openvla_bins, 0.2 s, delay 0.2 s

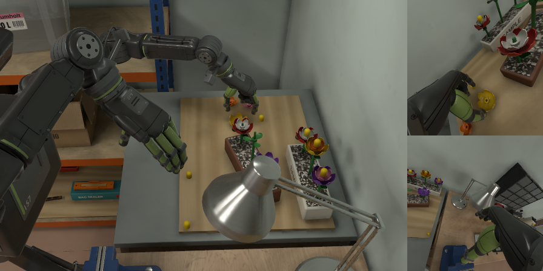R -94 25 833, 0 71 70, 93 26 -27, 96, tips 15 -12 123, 21 106 124, 4 106 125, -13 107 122, -28 104 102. L 115 -80 1406, 0 71 70, -99 -12 12, 42, tips 15 -7 124, 15 -86 125, 6 -43 74, -10 -40 66, -22 -39 59. Base. Camera 998, 0 -71 -70

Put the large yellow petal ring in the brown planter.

128 128 128 128 128 128 255 128 128 128 128 128 128 128 128 128 128 128 128 128 128 128 127 135 134 128 127 127 113 128 128 128 128 128 128 128 128 128 128 128 128 128 128 128 128 128 128
